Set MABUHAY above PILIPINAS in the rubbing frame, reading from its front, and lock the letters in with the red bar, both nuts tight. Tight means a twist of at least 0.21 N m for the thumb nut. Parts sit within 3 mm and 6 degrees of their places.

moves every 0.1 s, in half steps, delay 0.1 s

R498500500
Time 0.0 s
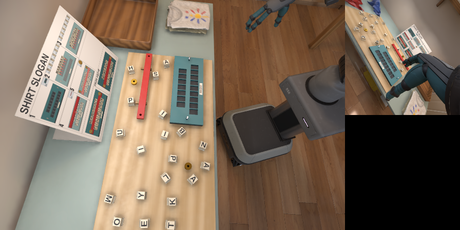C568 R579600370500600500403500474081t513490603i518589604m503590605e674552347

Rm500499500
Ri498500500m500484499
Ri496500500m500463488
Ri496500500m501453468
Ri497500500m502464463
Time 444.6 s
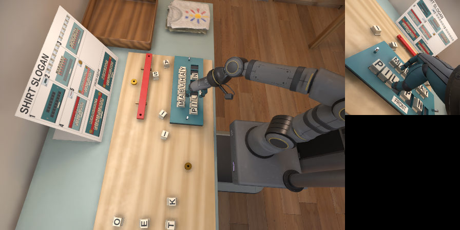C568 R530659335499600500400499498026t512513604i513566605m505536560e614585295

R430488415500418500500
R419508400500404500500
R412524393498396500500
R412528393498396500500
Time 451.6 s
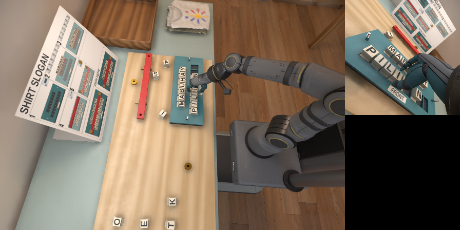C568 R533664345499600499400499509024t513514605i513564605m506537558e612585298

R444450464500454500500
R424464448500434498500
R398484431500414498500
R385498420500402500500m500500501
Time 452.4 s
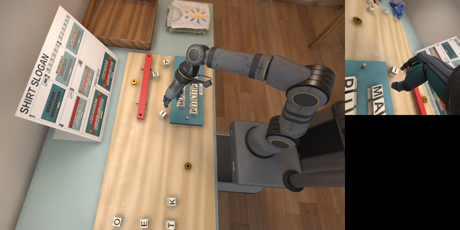C568 R504659324501600500430501429026t512513605i513566605m506537562e584592309

R472536481500476502500
R487536491
R498526498
R500514500
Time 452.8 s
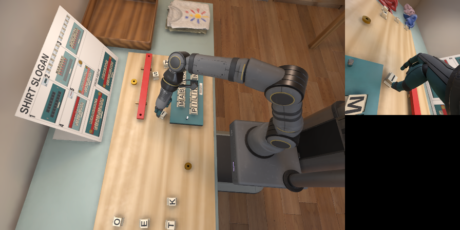C568 R499665320500600500441500419026t512513605i513566605m506537562e579595311

hold
hold
hold
R500514502t500503500i500497500
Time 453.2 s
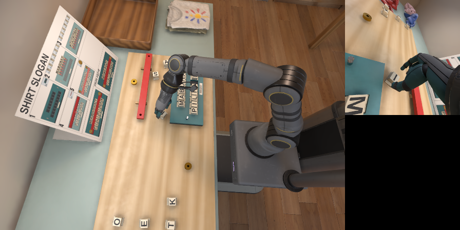C568 R499666320500600500441500419026t512513605i513566605m506537562e579595311

R498528502t500505500i500495500
R498534500t500505500
R498526500t500505500i500495500
R500516500t500505500i500496500
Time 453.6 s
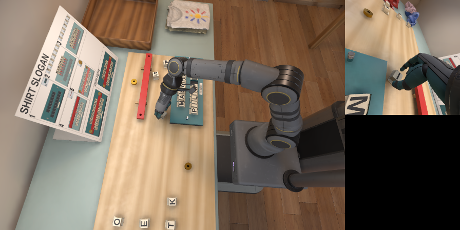C568 R499670320500600500441500419020t513517605i513561605m506537562e578596311

Rt500504500i500496500
Rt500505500i500496500
Rt500505500i500496500
Rt500505500i500496500
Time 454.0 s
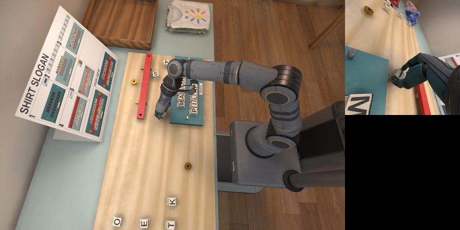C568 R499672320500600500441500419012t513522605i513557605m506537562e577596312

R500498500t500502499i500498499
R500492500t501505498i501494498m500500498
R500486500t501506498i501493498m500500497
R500468502t501507499
R502454504t500507499m500500497
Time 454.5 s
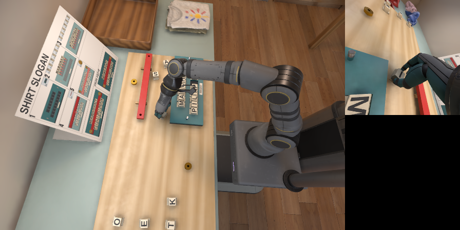C568 R499670320500600500441500419011t513523604i513556605m506537560e578596311

R509442513498508500500m500500497
R523436524498518500500
R541438546500534500500m500500497
R559444564500548498500
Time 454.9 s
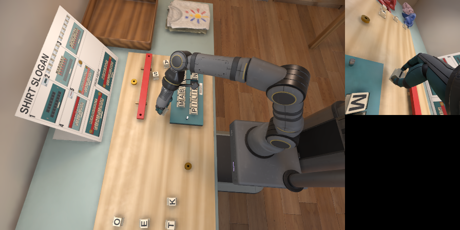C568 R501660323500600499436499423011t513523605i513556605m506537557e584592310

R577466584500562498500
R591484597500572498500
R598502604500578500500
R598512604500580500500
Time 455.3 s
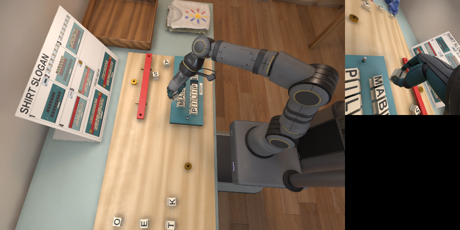C568 R513654336500600500414500448011t513523605i513556605m506537555e594588307

R589520597500572500500m500501499
R577526582500562498500
R559528562502546498500
R541528544502534498500
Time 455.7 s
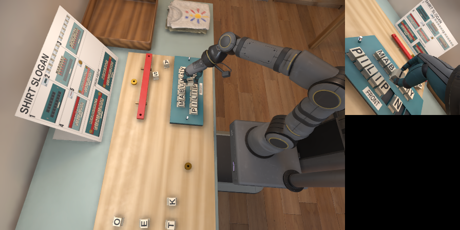C568 R529657354499600499400499492011t513523605i513556605m506538555e604586304

R521520524
R507510511500508498500
hold
hold
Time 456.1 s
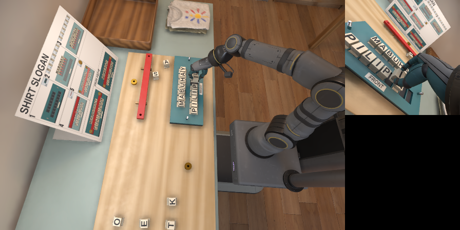C568 R534661360500600499400500507011t513523605i513556605m506538554e605586304

hold
R500502500
R500506502500502500500
R500510502
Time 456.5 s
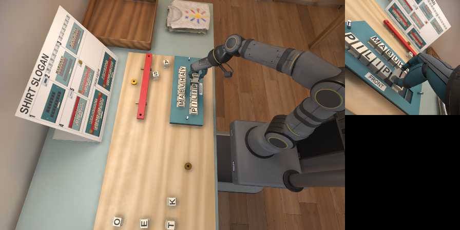C568 R534662360501600499400501507011t513523605i513556605m506538554e605586304

R500512502
R500514500
R500514500
R500514500
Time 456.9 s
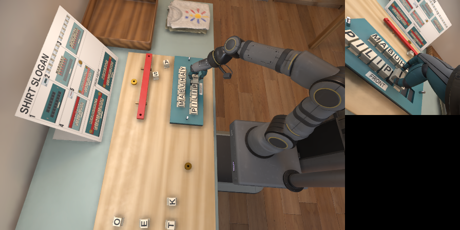C568 R535664360500600499400501508011t513523605i513556605m506538554e604586304

R500512500
R498512500
R498514500
R498514500
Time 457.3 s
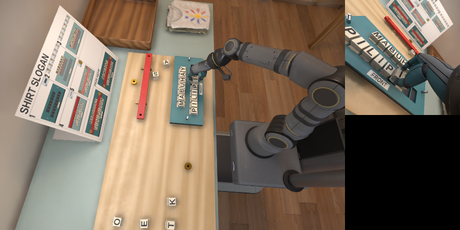C568 R534666360500600499400500508011t513523605i513556605m506538554e603586305

R500514500498500498500
R500512500
R500510500
R498506500
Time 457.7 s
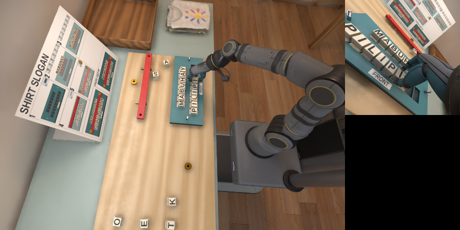C568 R535669360501600498400501508011t513523605i513556605m506538554e602586305

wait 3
Rt501504499i500496499
R500502500t500501500i500499500
Rt500499500i500501500
Rt500499500i500501500
R500498502t500498500i500502500
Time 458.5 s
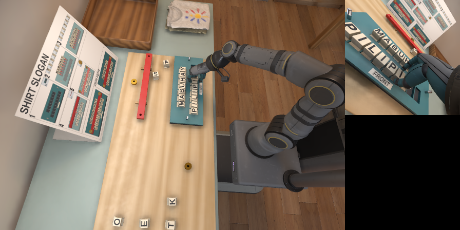C568 R534669360501600498400501508013t513522605i513557605m506538554e602586306

R498492502t500497500i500503500
R498476502t500493500i500507500m500500502
R498462500500502500500t500491500i500507500m500499504
R498448496500510500500t500493500m500500505
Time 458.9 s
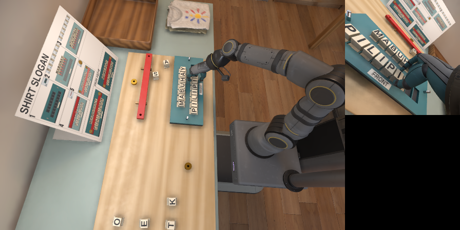C568 R534666360501600498400501508022t512516605i513563605m506538556e603586305

R498442496502522500500i500503500m500500504
R492448499502540500500m500499504
R485464508500558500500
R471488525500574500500
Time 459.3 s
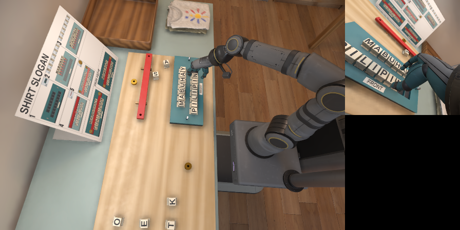C568 R533657360501600499404501529026t512512605i513566605m506536561e608585300

R457506547500584500500
R435518569502590502500
R417524585502590502500
R399528593504584502500
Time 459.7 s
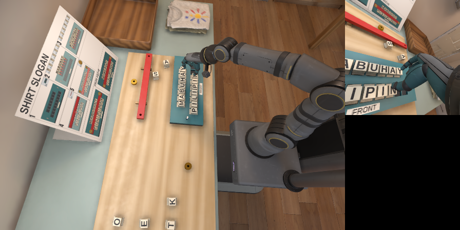C568 R525658368501600498428502569026t512512605i513566605m506536562e603586303

R391530594504578500500
R400532581504562500500
R418532561504548500500
R448524538502528502500
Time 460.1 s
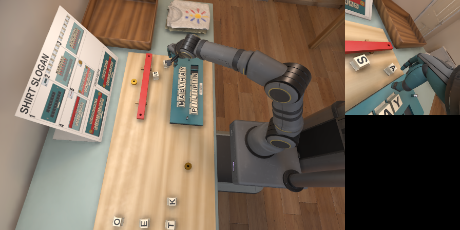C568 R505664385501600499468501595026t512512605i513566605m506536562e576598314

R474514517
hold
R500502500502500500500
R500500500
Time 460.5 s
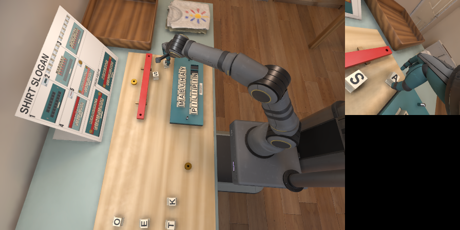C568 R502666387500600500473500596026t512512605i513566605m506536562e572601315

hold
Rt500502500i500499500
R500512502t500506500i500495500
R500526502
R500534502t500505500i500496500
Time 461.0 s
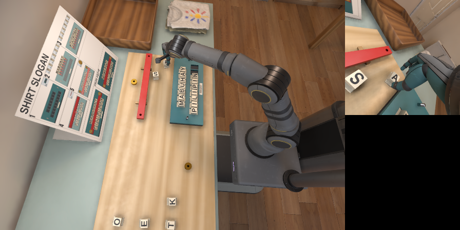C568 R502667387500600500473500596022t512515605i513563605m506536562e572602315

R500528502t500505500i500496500
R500518500t500505500i500496500
R500508500t500505500i500496500
R500502500t500505499i500496500
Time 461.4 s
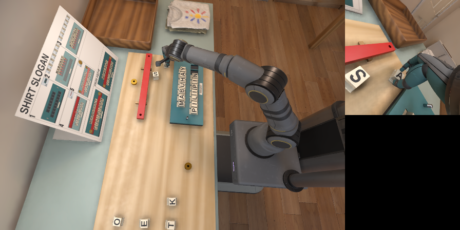C568 R502672387500600500473500596014t513521605i513558605m506536562e571603315

Rt500505499i500496500
Rt500501500i500499500
Rt501504499i501495499m500500499
R500496500t501507498i501493498m500500497
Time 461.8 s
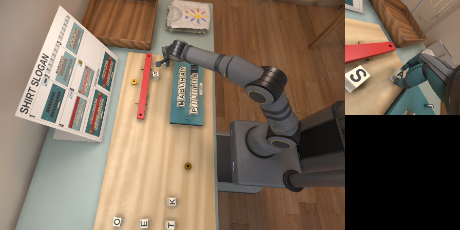C568 R502672387500600500473500596011t513523605i513557605m506536562e571603315

R500490500t501508498i501493498
R500474500m500500497
R500458500m500500497
R508444499500494500500
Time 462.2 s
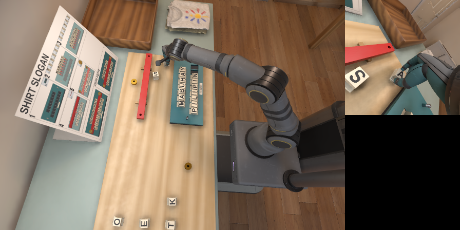C568 R502668387500600500473500596010t513524604i513556605m506536558e572602315

R520436498500484500500m500500497
R542438493500466500500
R559446488498448500500
R574462478498428500500m500501499
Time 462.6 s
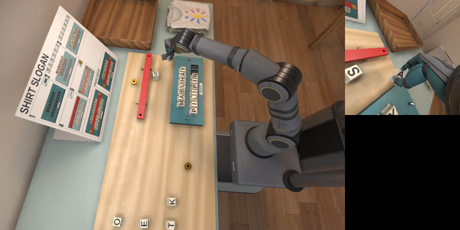C568 R508658386500600500456500590010t513524604i513556605m506536555e581595314

R581480467498414500500
R584496459500406500500
R584504455500402500500
R576512460500408500500
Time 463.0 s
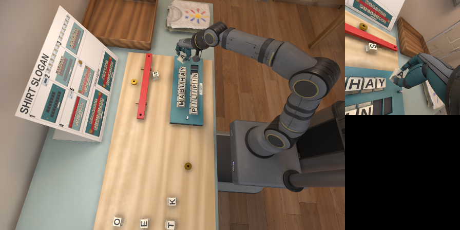C568 R523656380501600500416500554010t513524604i513556605m506537554e598588312

R565520465498418500500
R550526475498434502500
R538528484498452500500
R523524491498472500500
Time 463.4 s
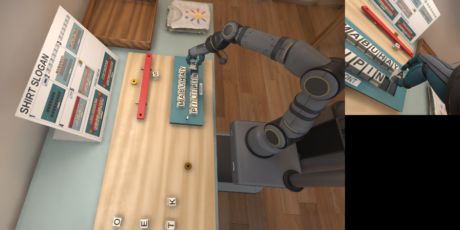C568 R534659375500600501401500513010t513524604i513556605m506537554e602588313

R512514497
R502504500498496500500
R500500500
hold
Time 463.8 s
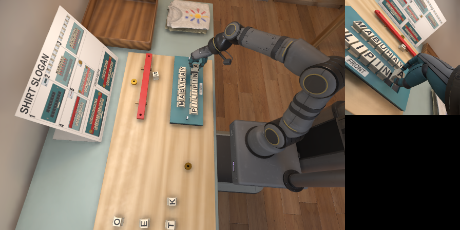C568 R535661374500600500400500507010t513524604i513556605m506537554e602588314

hold
R500502500
R502506502502500500500
R502510502
R502512500
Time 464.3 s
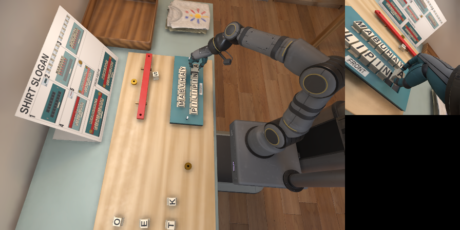C568 R535662374500600500400500507010t513524604i513556605m506537554e602588314

R500514500
R500514500
R498514500500500502500
R500512500
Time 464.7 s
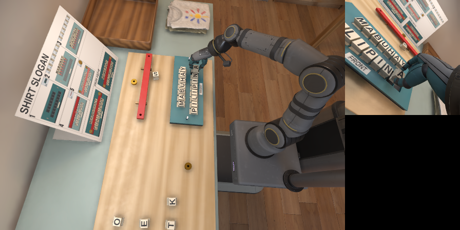C568 R536664374500600500400500507010t513524604i513556605m506537554e602588315

R500512500
R500514500
R498514500
R498514500
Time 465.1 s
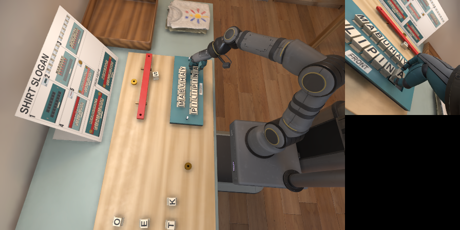C568 R536667374499600501400499507010t513524604i513556605m506537554e602589315

R498512500
R500510500
hold
hold
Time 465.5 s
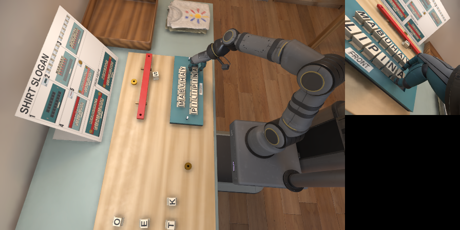C568 R536669374499600501400499507010t513524604i513556605m506537554e601589316

hold
R498500500t500504499i500496499
R498502500t500501500i500499500
Rt500499500i500501500
Rt500498500i500502500
R500498500t500498500i500502500
R500490500t500497500i500503500
R500476500t500492500i500507500m500500502
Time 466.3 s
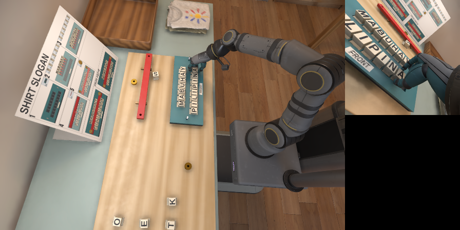C568 R536669374499600501400499507014t513521604i513558605m506537554e601589316

R496462498500502500500t500492500m500500505
R486448498498510500500i500505500
R472442497496524500500m499500505
R451448495492544501500
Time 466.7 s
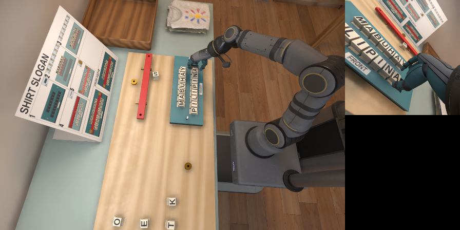C568 R534662374499600500401499510025t513514604i513565605m506537559e602588313

R431464495490562501500t500499500m500499503
R413486495488578503500
R401504499487588505500m500500501
R391518498487594509500e435514497
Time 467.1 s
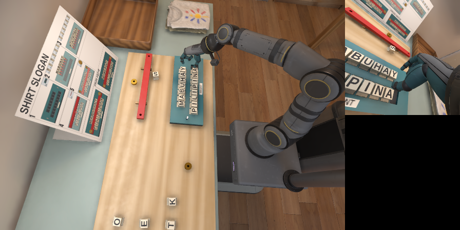C568 R524656373498600495409500542025t512513604i513566605m505536562e600588311

R387524498489598511500
R386528492493592513500
R394528489497586512500
R410530488499570512500
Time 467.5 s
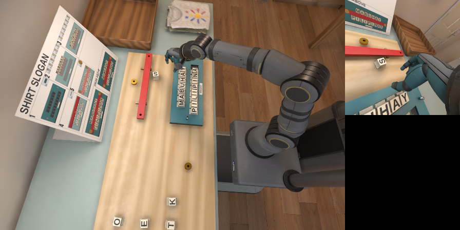C568 R505660372488599491447502585026t512513604i513566605m505537562e586591310

R432530487501554508500
R459524490501532506500
R479514496502516502500
hold
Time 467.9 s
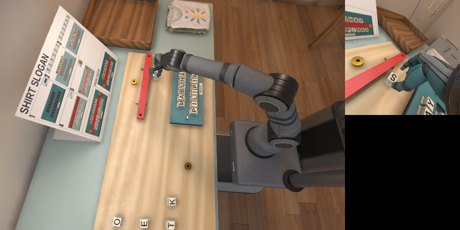C568 R491665369480598495480501598026t512513604i513566605m505537562e572598306

hold
hold
hold
R500504500t500501500
R500518500498500500500t500505500i500495500
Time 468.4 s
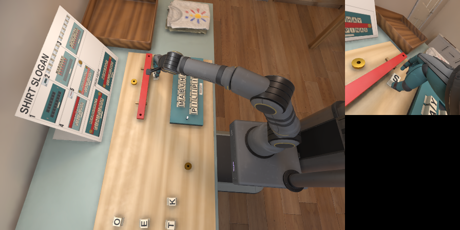C568 R490666369480598497482500598026t512513604i513566605m505537562e571599306

R502532502
R502536502t500505500
R502528502t500504500i500496500
Rt500504500i500496500
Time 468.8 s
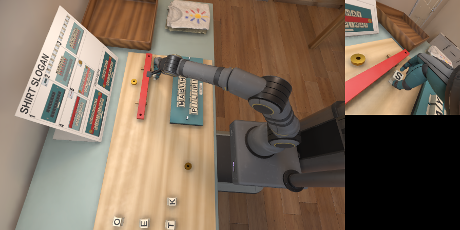C568 R490671370480598496482501598019t513518605i513561605m505537562e570600306

R500506500t500504500i500496500
Rt500504500i500496500
Rt500505500i500496500
Rt500505500i500496500
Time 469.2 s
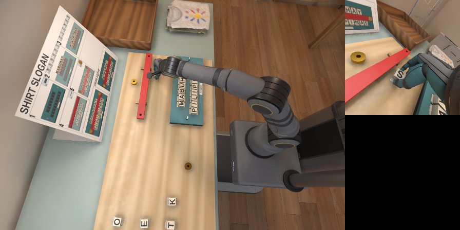C568 R491672369480598496482501598012t513522605i513557605m505537562e570601306

Rt500502499i500498499
R500494502t501505498i501494498m500500498
R500486502t501506498m500500497
R500468500i501494499
R500454500t500507499i500494499m500500497
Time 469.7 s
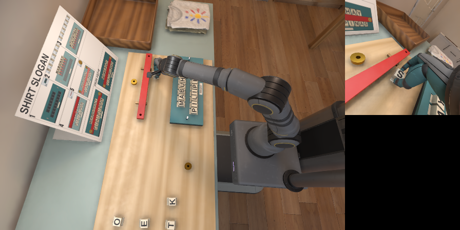C568 R491670370480598496482501598011t513523604i513556605m505537560e570600306

R508440501500510500500
R519436504500522500500t500506499m500500497
R535438508500540500500
R549446511500556500500
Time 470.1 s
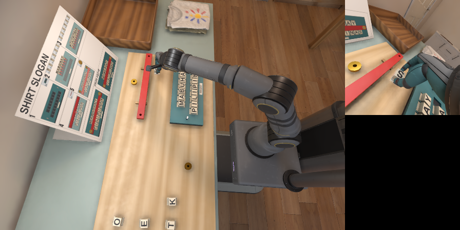C568 R493660370479598498491501600011t513523604i513556605m505537557e572598305

R566466515500574500500m500500498
R576484516500588500500
R582496517502596498500
R584502517500598498500
